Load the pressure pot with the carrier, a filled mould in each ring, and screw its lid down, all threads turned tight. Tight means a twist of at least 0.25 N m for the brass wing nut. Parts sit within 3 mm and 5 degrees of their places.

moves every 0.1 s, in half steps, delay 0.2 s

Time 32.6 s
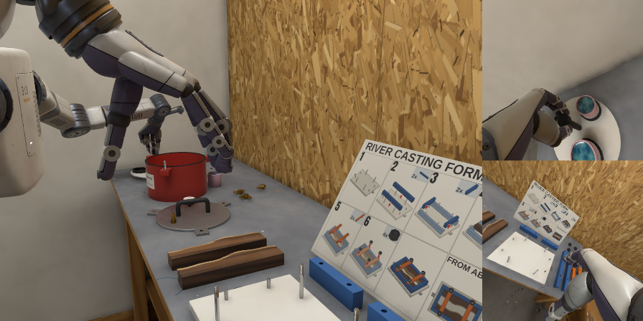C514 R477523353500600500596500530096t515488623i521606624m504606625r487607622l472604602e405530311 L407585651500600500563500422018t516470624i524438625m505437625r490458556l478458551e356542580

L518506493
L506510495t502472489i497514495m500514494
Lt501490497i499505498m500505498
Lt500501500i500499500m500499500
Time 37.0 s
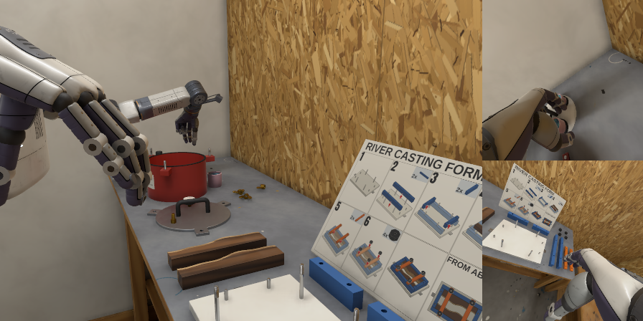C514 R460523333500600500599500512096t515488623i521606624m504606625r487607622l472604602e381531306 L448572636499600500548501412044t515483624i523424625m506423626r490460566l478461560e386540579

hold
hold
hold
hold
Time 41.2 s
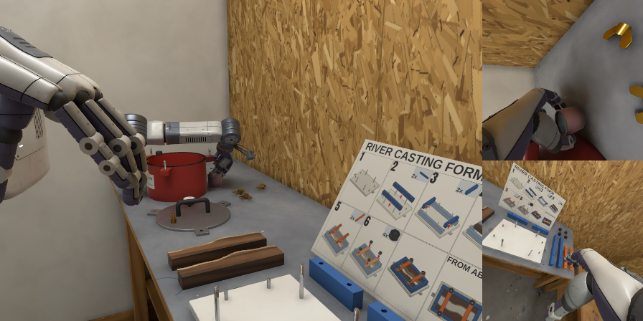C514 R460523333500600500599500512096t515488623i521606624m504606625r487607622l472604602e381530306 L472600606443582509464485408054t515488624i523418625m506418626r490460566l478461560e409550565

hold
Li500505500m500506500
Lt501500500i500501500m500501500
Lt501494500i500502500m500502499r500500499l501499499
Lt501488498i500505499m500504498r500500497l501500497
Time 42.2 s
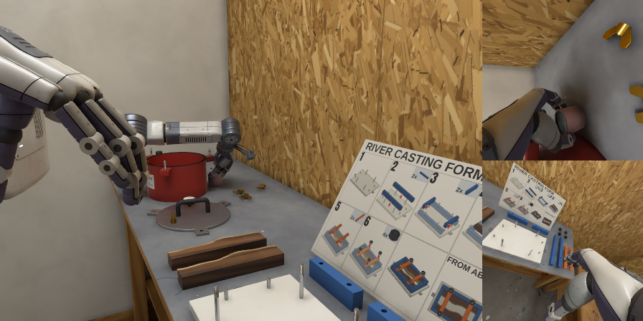C514 R460523333500600500599500512096t515488623i521606624m504606625r487607622l472604602e381530306 L472600606443582509464485408048t515485624i524422625m506423625r490460563l479461557e409550565

Lr500499497l500500498
hold
L501500502t501485498r500499497l500499498
L504494502
L510488505
L519478510r500499499l500499499
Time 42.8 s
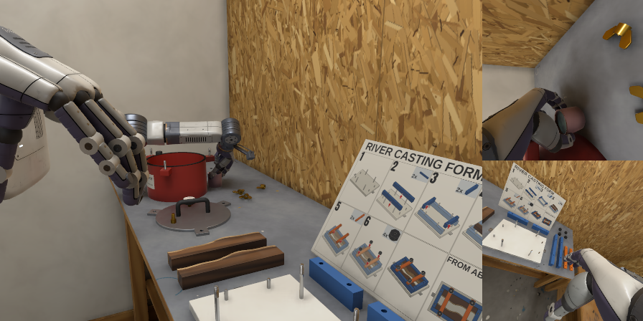C514 R460523333500600500599500512096t515488623i521606624m504606625r487607622l472604602e381530306 L472600606443582509464485408047t515485624i524422625m506423626r490459558l479460553e409550565

L531472515
L541464520
L544458520r500498499
L536442517
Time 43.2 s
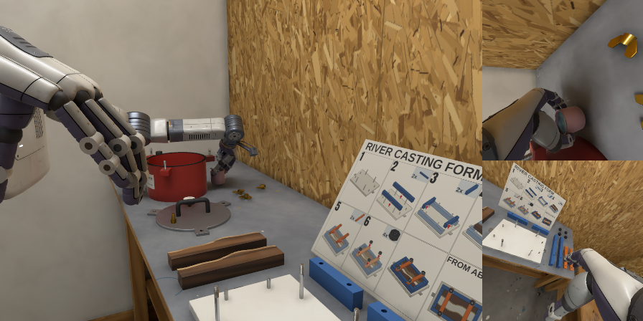C514 R460523334500600500599500512096t515488623i521606624m504606625r487607622l472604602e381530306 L476596608443582508464484408047t515485624i524422625m506423626r490459557l478459551e414548564

L522424510
L502408509502506499500
L484408509502512499500
L453430519500528500500
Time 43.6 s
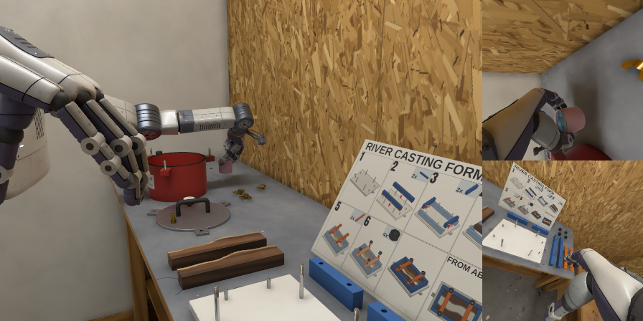C514 R460523333500600500599500512096t515488623i521606624m504606625r487607622l472604602e381530306 L483586611443581508464484408047t515485624i524422625m506423626r490457556l478459551e422541561

L427458529500542500500e380496575
L401482538500556500500e339486586
L389494540500562500500
L388498538498564501500
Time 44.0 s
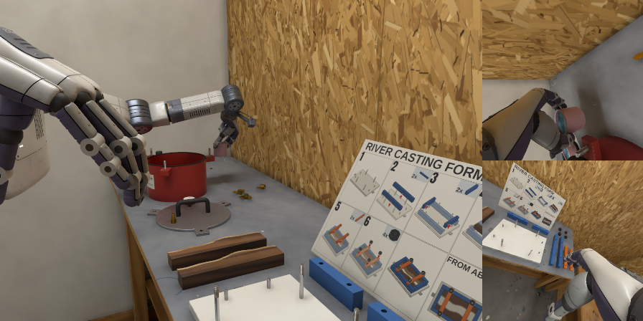C514 R460523333500600500599500512096t515488623i521606624m504606625r487607622l472604602e381530306 L476572615445582518450485415047t515485624i524422625m506423626r490457556l478459551e409539571

L394498536500562500500
L404498532500560500500
L405498531498558501500e384304503
L402498534497558500500
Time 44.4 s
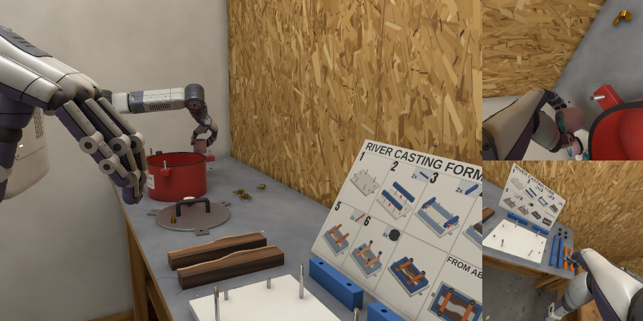C514 R460523334500600500599500512096t515488623i521606624m504606625r487607622l472604602e381530306 L456571623457581539420485442047t515485624i524422625m506423626r490457556l478459551e374526584

L391500539496560498500
L392502540497558500500
L418498531499544498500
L446498523499530498500e490448477
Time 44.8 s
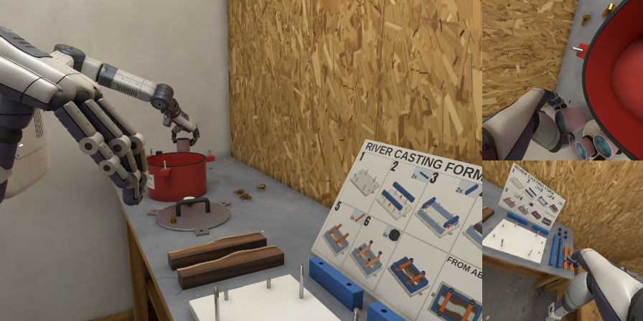C514 R460523333500600500599500512096t515488623i521606624m504606625r487607622l472604602e381530306 L438571630475581553404485478047t515485624i524422625m506423626r490457556l478459551e355491581

L462500517499522498500e494468484
L463500516500520500500e481492490
L460496518501518502500e456518495
L461496515500520500500e432546498
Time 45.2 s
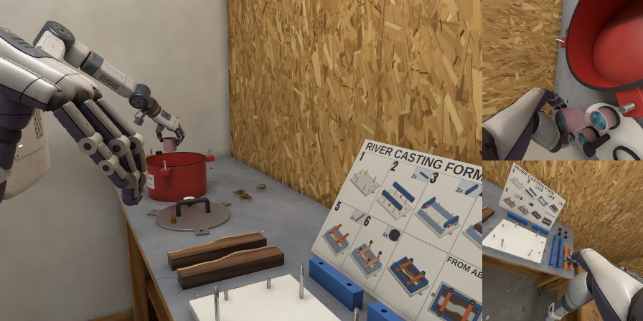C514 R460523333500600500599500512096t515488623i521606624m504606625r487607622l472604602e381531306 L425571635489582557401485503047t515485624i524422625m506423626r490457556l478459551e351478576

L461498515498524501500
L458502515498526501500
L456502517498528501500e440562491
L455500518500528500500e451550489
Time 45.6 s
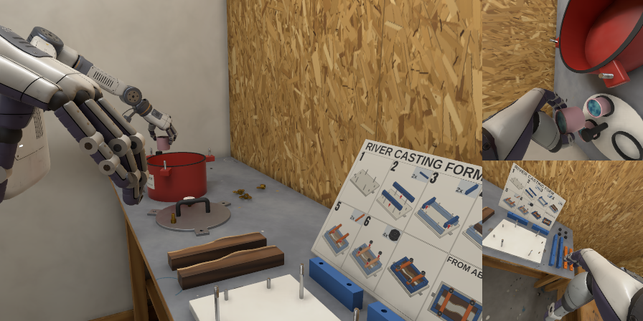C514 R460523333500600500599500512096t515488623i521606624m504606625r487607622l472604602e381530306 L418571639497581558402485515047t515485624i524422625m506423626r490457556l478459551e340484575

L452500520500530500500e461550491
L434506528501540502500
L418516534500548500500
L428542530502542499500
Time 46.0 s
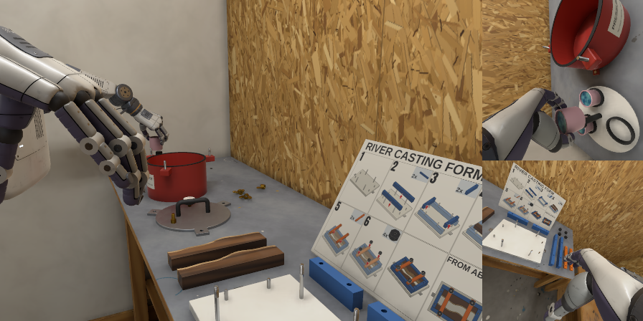C514 R460523333500600500599500512096t515488623i521606624m504606625r487607622l472604602e381530306 L410571642507582557407485533047t515485624i524422625m506423626r490457556l478459551e330496573

L455568518502528499500
L481588508501514502500
Re500502500 L494590502e516552510
L500570500
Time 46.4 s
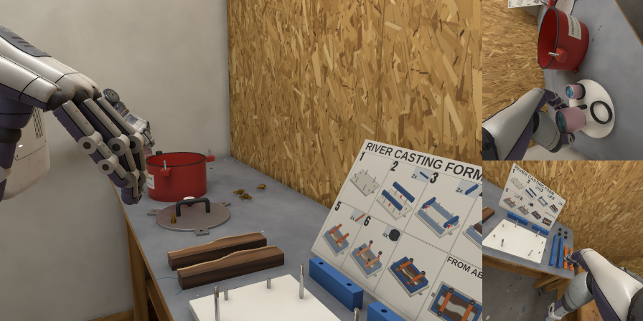C514 R459523334500600500599500512096t515488623i521606624m504606625r487607622l472604602e381530306 L397578647522581553419486556047t515485624i524422625m506423626r490457556l478459551e326509573

L500546500
L500520500
hold
hold
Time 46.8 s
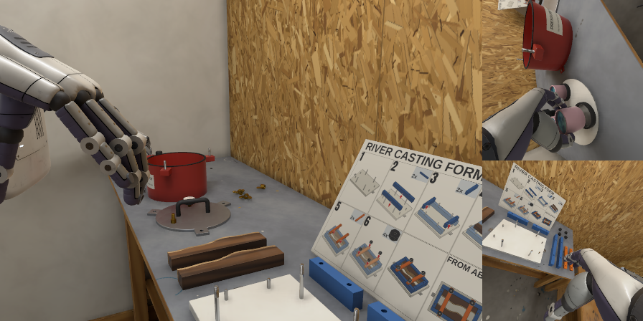C514 R460523334500600500599500512096t515488623i521606624m504606625r487607622l472604602e381531306 L396593647523582553420485558047t515485624i524422625m506423626r490457556l478459551e329517575

Lt502485498
hold
hold
hold
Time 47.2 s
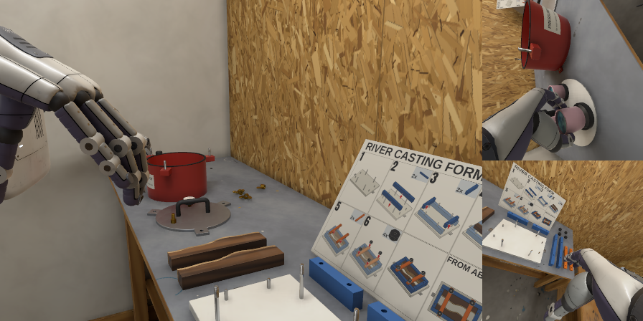C514 R460523333500600500599500512096t515488623i521606624m504606625r487607622l472604602e381531306 L397594647523582553420485558047t515485624i524422625m506423626r490457556l478459551e330517575

L499500498499500498500
L496502498
L496506498499500498500
L496512498
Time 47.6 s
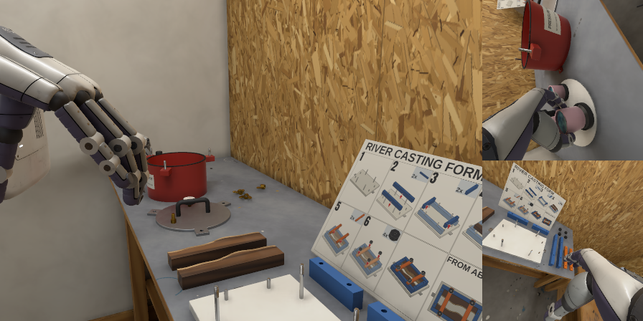C514 R460523333500600500599500512096t515488623i521606624m504606625r487607622l472604602e381531306 L396594647523582553420485558047t516485624i524422625m506423626r490457556l478459551e330517575

L497516500e500522500
L499518498e500526500
L500514500e500516497
L499510498t500489499i499506500m500506499
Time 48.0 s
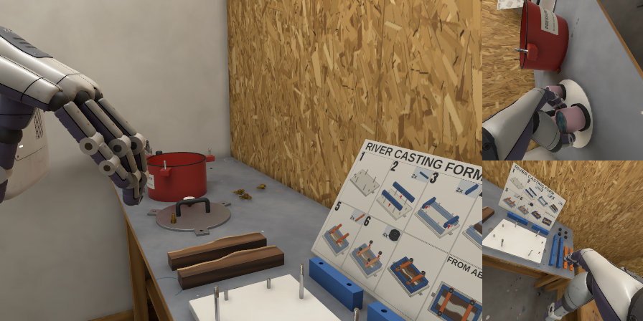C514 R460523333500600500599500512096t515488623i521606624m504606625r487607622l472604602e381531306 L396596647524582552420486558047t516485624i524422625m506423626r490457556l478459551e329519574

L500506500t500496500i500502500m500502500
Lt500501500i500499500m500499500
Lt500503500i500497500m500497500
Lt500505500i500495500m500495500
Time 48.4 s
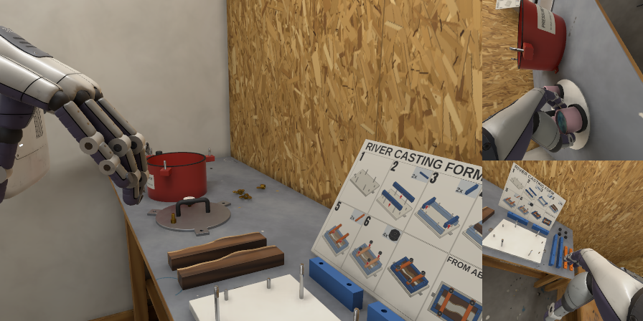C514 R460523333500600500599500512096t515488623i521606624m504606625r487607622l472604602e381530306 L396598647524582552420486558049t515486624i524422626m506423626r490457556l478459551e330521574

Lt500508500i500492500m500490500r500502504l500500503
Lt500505500i500495500m500493500l500501503
Lr500502507l501502506
Lr500500504l500501503
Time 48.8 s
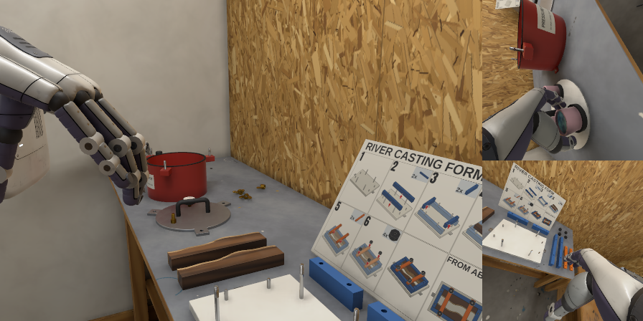C514 R460523333500600500599500512096t515488623i521606624m504606625r487607622l472604602e381530306 L396598647524582552420486558062t515492625i524415626m507415626r490458558l478459553e330521574

Lr500500504l500500503
Ll500500502
Lr499500502
hold
Lr500501501l501500501
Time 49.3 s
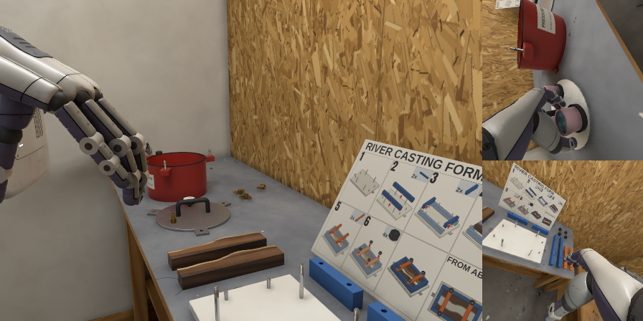C514 R460523333500600500599500512096t515488623i521606624m504606625r487607622l472604602e381530306 L396598647524582552420486558065t515493624i524414626m507413626r490459565l478460558e330521574

L497494497r500501501
L496482493
L498462489496498501500t500495500i500504500m500505500r500500501l500501501
L505436488490492503500
L516418494480480507500i500504500m500505499
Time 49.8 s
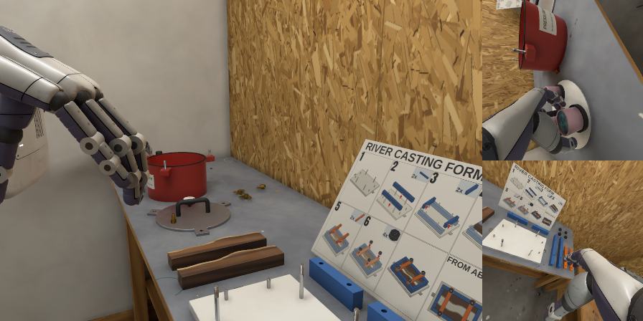C514 R460523334500600500599500512096t515488623i521606624m504606625r487607622l472604602e381530306 L395596646524582552420486558065t515493624i524414626m507413626r490460566l479460559e329521574

L532414504468468509500t499496500i500504500m500504499
L546432513458460510500t500496500i500502500r500500499l500500499
L552458521451454510500t500497500i500502500r500500499l501500500
L555480524450452509500t500496500i500503500m500502500l500500499
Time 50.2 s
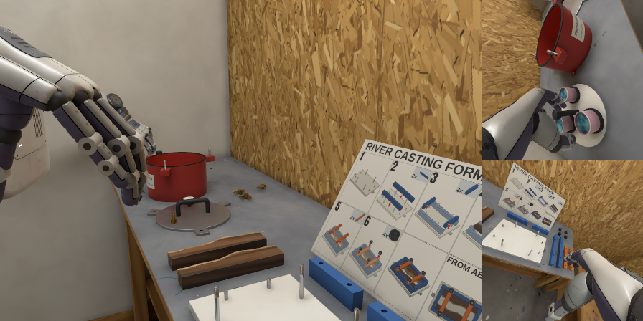C514 R460523333500600500599500512096t515488623i521606624m504606625r487607622l472604602e381530306 L399581645513590542412490547053t515488624i524419626m507420625r490460566l479461560e329512575

L552492524449454505500t499500500i500501500m500500501r500500501l501500500
L543498519457462500500t500501500
L530500514470472499500m500499500
L518500508483484499500
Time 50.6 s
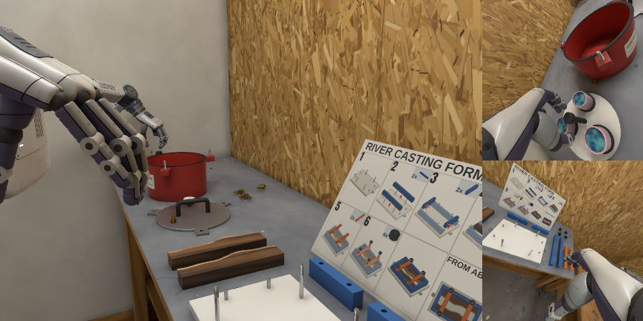C514 R460523334500600500599500512096t515488623i521606624m504606625r487607622l472604602e381530306 L408578648500599511402498521048t515485624i524421626m506421626r490460566l479461559e346510582

L507498505492492499500
L501500502
hold
hold
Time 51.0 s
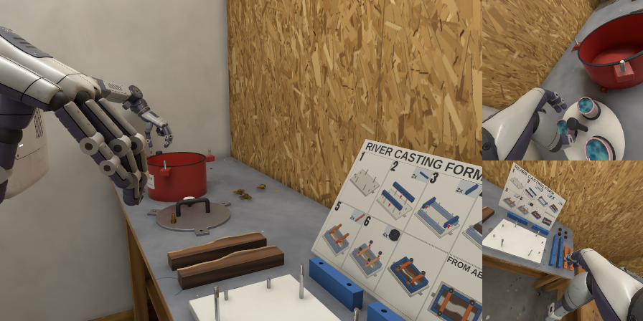C514 R460523333500600500599500512096t515488623i521606624m504606625r487607622l472604602e381530306 L412578649500600499401500510050t515486624i524421626m507420625r490460566l479461559e355512584

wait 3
L500506500
L500516500
L500528500501500502500
L498536501t500494500i500505500m500506500
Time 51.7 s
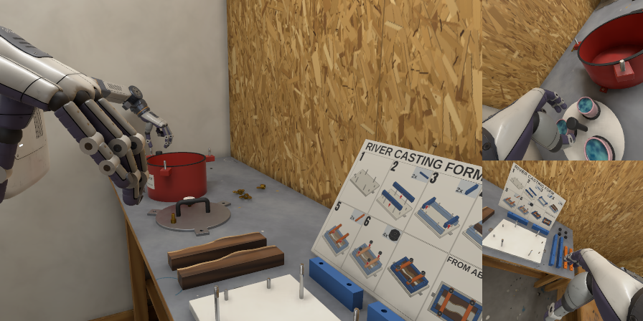C514 R460523333500600500599500512096t515488623i521606624m504606625r487607622l472604602e381530306 L411578649500600499401500510050t515486624i524421626m507420625r490460566l479461559e355512584

L500532500t500490500m500510500
L501524502t500495500i500506500m500505500
L500512500t500496500i500506500m500505500
Lt500498499i500503499
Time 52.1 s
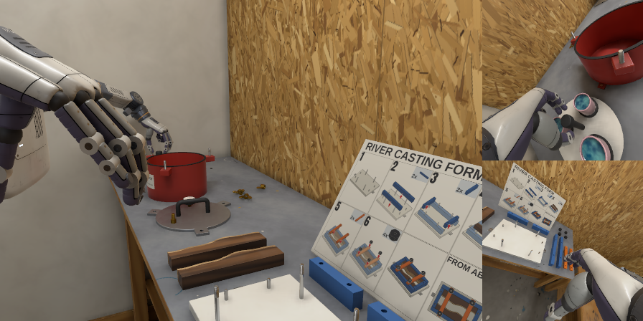C514 R460523333500600500599500512096t515488623i521606624m504606625r487607622l472604602e381530306 L411584649500600500401500510038t515480625i524425626m506427625r490460566l479461559e358512584

L500500500t501484496i499508498m500508497r500500498l500499498
Lt500496499i500503499m500502499r500500499l500499500
Lt501488497i499508499m500506498r500500498l500500499
Lt502476492i499513497m499511497r500500497l500500498
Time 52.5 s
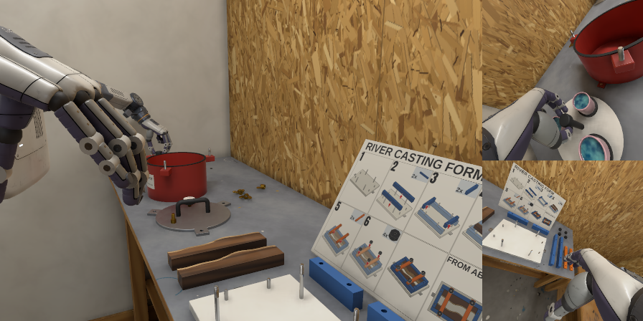C514 R460523333500600500599500512096t515488623i521606624m504606625r487607622l472604602e381530306 L411585649500600500401500510024t516472623i523432624m506433624r490460565l479461558e358513584

Lt504463482i497520493m499518492
Lt504464483m499516493r500500497l501500497
Lt505462481i497522492m499518492r500500497l501499498
Ll501499498
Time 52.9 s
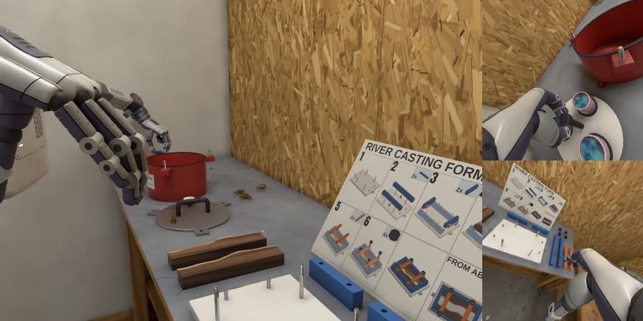C514 R460523333500600500599500512096t515488623i521606624m504606625r487607622l472604602e381530306 L411585649500600500401500510019t515469623i523435624m506436624r490460563l479461557e359513584

Lm500519492r500500497l500500498
Ll500500498
Lr500499497l500500498
hold
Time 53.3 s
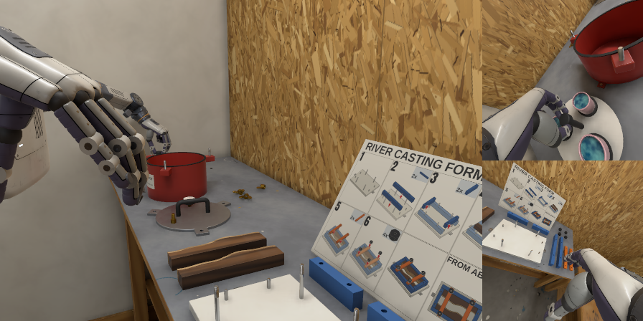C514 R460523333500600500599500512096t515488623i521606624m504606625r487607622l472604602e381530306 L411585650500600500401500510018t515469623i523435625m506436624r490460559l479460554e358513584

L499494498
L500482497r499499499l500499499
L502458496500502500500
L503434492
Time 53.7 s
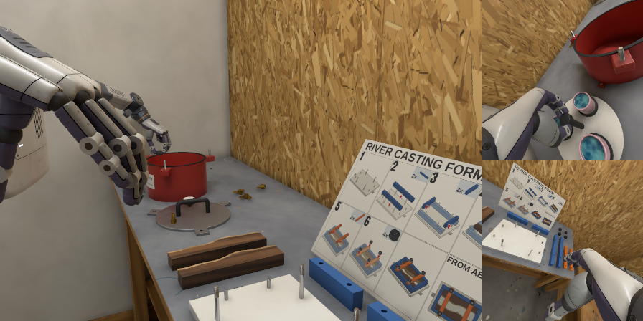C514 R460523334500600500599500512096t515488623i521606624m504606625r487607622l472604602e381530306 L411585649500600500401500510018t516469623i524435625m507436624r490459557l479460552e358513584

L505412485500504500500r500498499l500499499
L509396479500506500500
L510390475500508500500
L512390474500508500500
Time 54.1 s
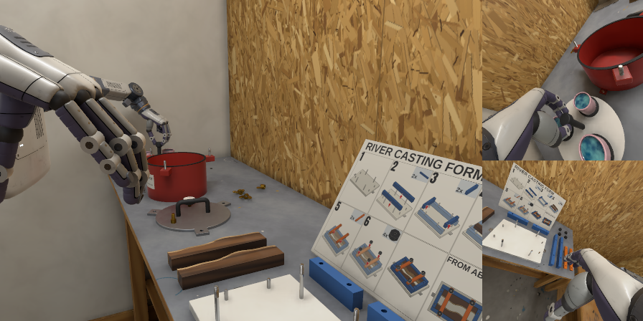C514 R460523334500600500599500512096t515488623i521606624m504606625r487607622l472604602e381530306 L412573648500600500401500513018t516469623i524435625m507436625r490458556l478458551e353511584

L512394471500510500500
L515398469500512500500
L520418456500516500500
L529440438499520498500
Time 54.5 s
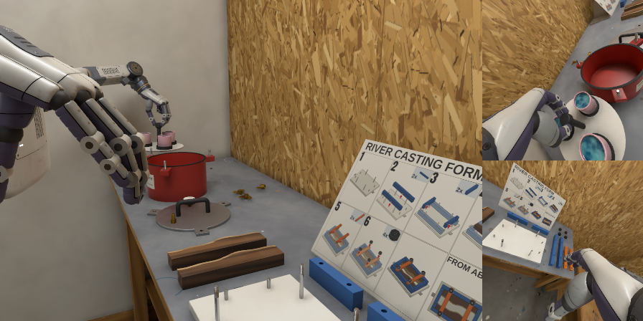C514 R460523334500600500599500512096t515488623i521606624m504606625r487607622l472604602e381530306 L415552643499600501402499518018t516469623i524435625m507436625r490457556l478458551e348509582

L536466419499526498500
L541484407499530498500
L544496401500534500500
L546498400498534501500
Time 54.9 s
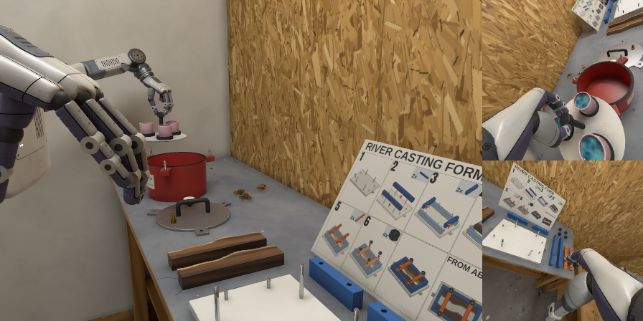C514 R460523334500600500599500512096t515488623i521606624m504606625r487607622l472604602e381530306 L420542630500600501405500532018t516469623i524435625m507436625r490457556l478458551e346508582

L546496400498534501500
L546498400497534500500
L544504401499534498500
L542514408499532498500
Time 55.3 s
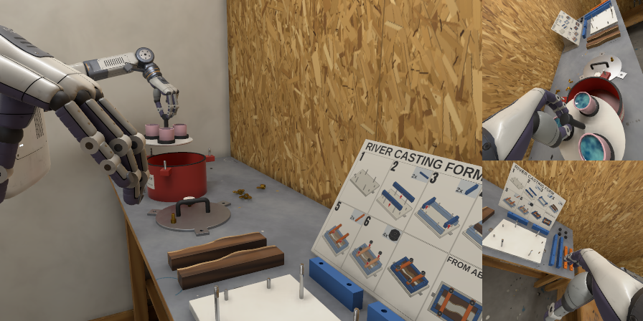C514 R460523334500600500599500512096t515488623i521606624m504606625r487607622l472604602e381530306 L429542611499600501415499553018t516469623i524435625m507436625r490457556l478458551e345508581

L536526419500526500500
L530536434500522500500
L517534456500514500500m498519490
L510524475497508500500
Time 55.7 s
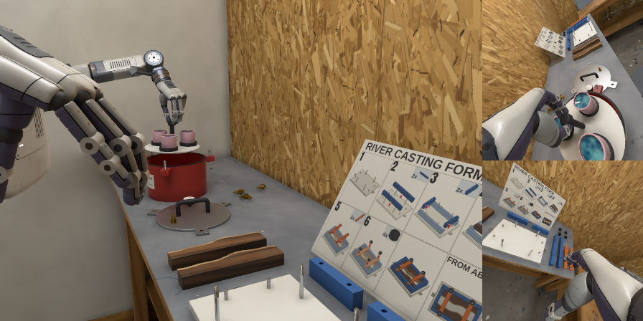C514 R460523334500600500599500512096t515488623i521606624m504606625r487607622l472604602e381530306 L437547594500600501428499569018t516469623i524435625m507436625r490457556l478458551e348508582

L503510492
L500502497500502500500
Lt504464482i497523491
hold
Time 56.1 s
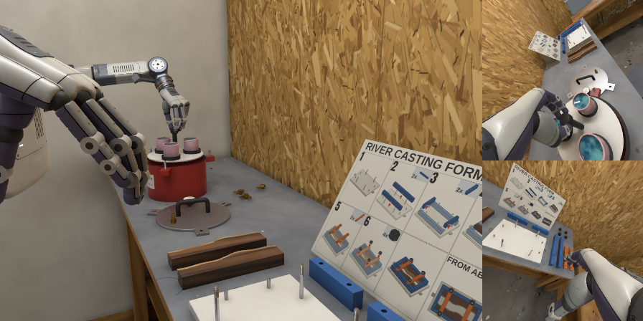C514 R460523334500600500599500512096t515488623i521606624m504606625r487607622l472604602e381530306 L439551590500600500431500573017t516468623i523435625m503437624r490457556l478458551e349508583

hold
hold
hold
L500496500499500498500
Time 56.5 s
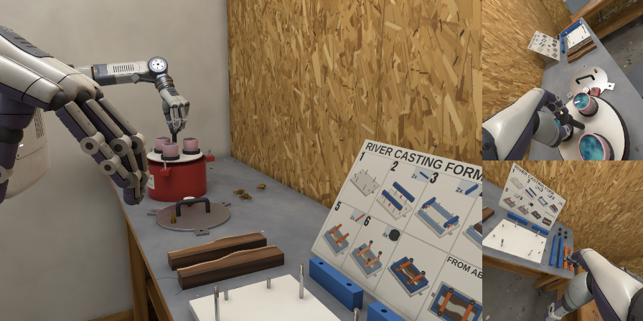C514 R460523334500600500599500512096t515488623i521606624m504606625r487607622l472604602e381530306 L439551590500600500432499573017t516468623i523435625m503438624r490457556l478458551e349508583

L498500501497500497500
L497508503496500498500
L497518503496500498500
L498532501
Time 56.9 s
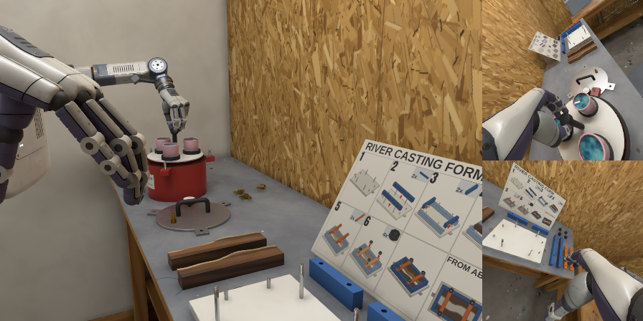C514 R460523334500600500599500512096t515488623i521606624m504606625r487607622l472604602e381530306 L439552590501600499432501573017t516468623i523435625m503438624r490457556l478458551e349508583

L500546500499500498500e494508500
L500560500
L500570497
L499574498t503464482m502517491
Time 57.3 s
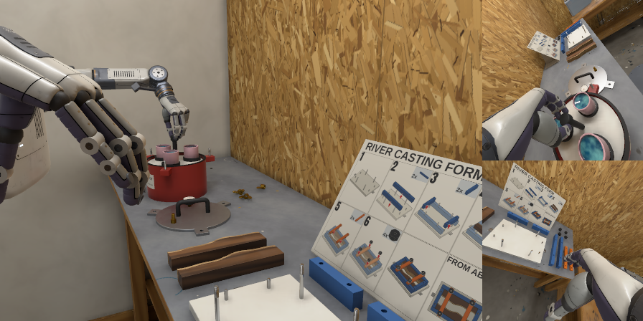C514 R460523334500600500599500512096t515488623i521606624m504606625r487607622l472604602e381530306 L439560591501600498432503573017t516468623i523435625m503438624r490457556l478458551e349508583

L499574498
L499562498
L499550498
L500530500
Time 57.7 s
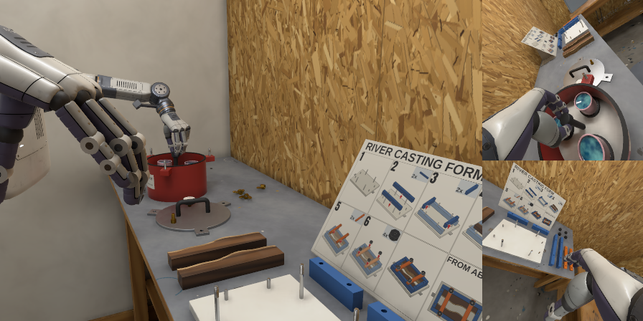C514 R460523334500600500599500512096t515488623i521606624m504606625r487607622l472604602e381531306 L439575590501600498432503573017t515469623i524435625m505437624r490457556l478458551e350509583

L500516500
L499504498
hold
hold
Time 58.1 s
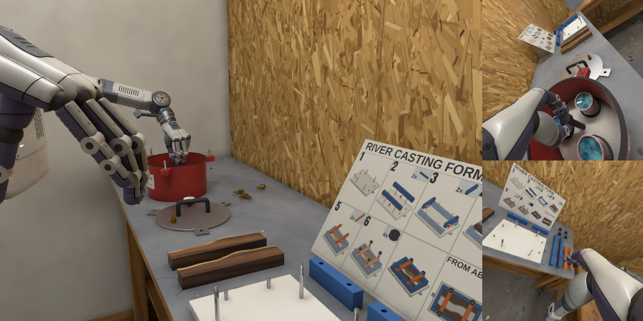C514 R460523334500600500599500512096t515488623i521606624m504606625r487607622l472604602e381531306 L439581591501600498432503573017t515468623i524435625m506437624r490457556l478458551e352510583

hold
hold
hold
hold
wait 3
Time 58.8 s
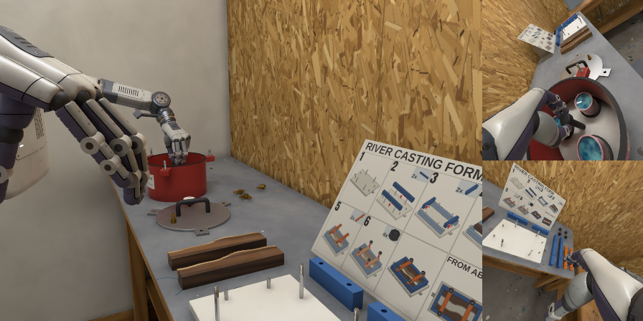C514 R460523334500600500599500512096t515488623i521606624m504606625r487607622l472604602e381531306 L439581590502600498432503573017t515468623i524435625m506437624r490457556l478458551e352510583

L500494497i496524490
hold
hold
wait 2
L498498501499498498500
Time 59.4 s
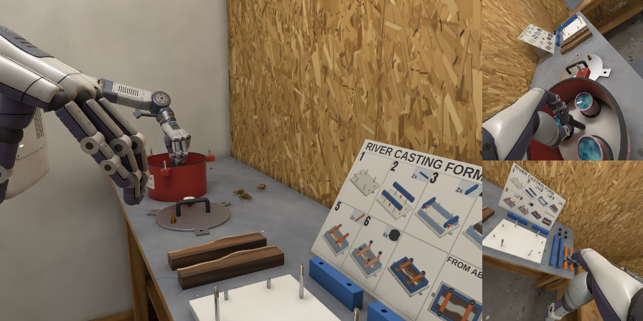C514 R460523334500600500599500512096t515488623i521606624m504606625r487607622l472604602e381531306 L439581590502600498432503573017t514469623i524435625m506437624r490457556l478458551e352510583

L498498501500494497500
L497498500500492497500
L499498498500492497500
L499498498500492497500
L500500500503492497500
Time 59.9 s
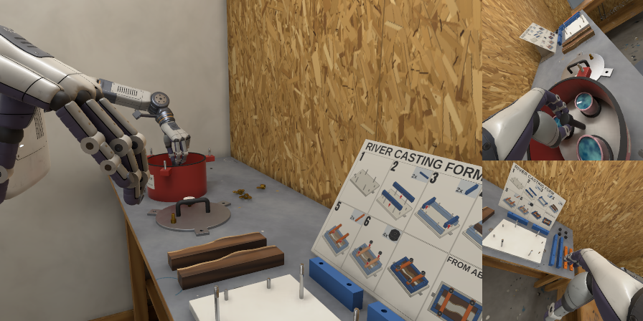C514 R460523334500600500599500512096t515488623i521606624m504606625r487607622l472604602e381531306 L439581591503600498430504571017t514469623i524435625m506437624r490457556l478458551e351509583

L499502498502494499500
L499502498
L499504498t504472488i497518493m500514493
L500502500t501490497i499506498m500505498
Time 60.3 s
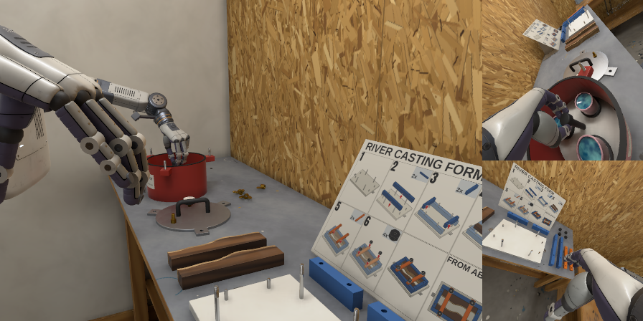C514 R460523334500600500599500512096t515488623i521606624m504606625r487607622l472604602e381531306 L439582591505600499426504567017t514469623i524435625m506437624r490457556l478458551e349509583

Lt500501500i500499500m500499500
Lt500503500i500497500m500497500
Lt500505500i500495500m500495500
L500502500t500513501i500488500m500487501r500502503l500502504
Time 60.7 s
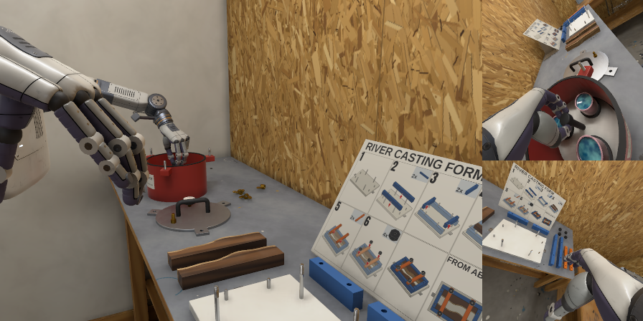C514 R460523333500600500599500512096t515488623i521606624m504606625r487607622l472604602e381531306 L439582590505600499426504567020t514470623i525434625m505436624r490457556l478458551e349509583

Li499490500m501489501r500503504l500501503
Lt501508501i499495500m501494501r500501504l501502506
Lr500501503l501500503
Ll500500503
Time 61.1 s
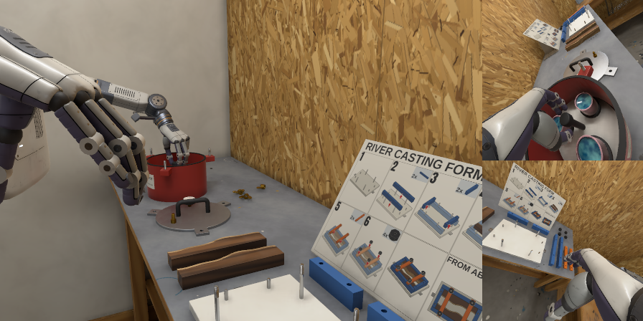C514 R460523333500600500599500512096t515488623i521606624m504606625r487607622l472604602e381531306 L439582590505600499426504567042t514481624i524423625m506425625r490459558l478459553e350509583

Li500501500r500500502l500500502
Lr500500502
Lr500500502
Lr500500502l500500501
Lr500500502
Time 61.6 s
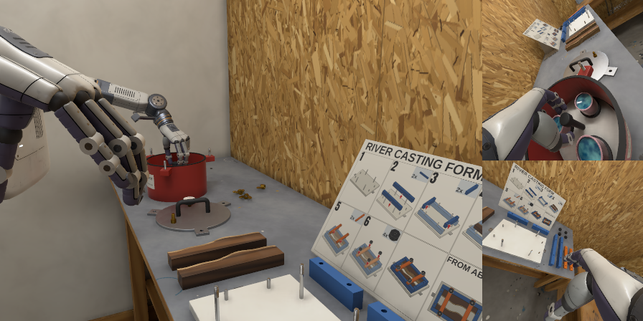C514 R460523333500600500599500512096t515488623i521606624m504606625r487607622l472604602e381531306 L439582590505600499426504567045t515483624i524424625m506424626r490460563l478460558e350509583

Lr500500502
Lr500500502l501501501
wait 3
L501490502
L500476500
L500456500
L499444498
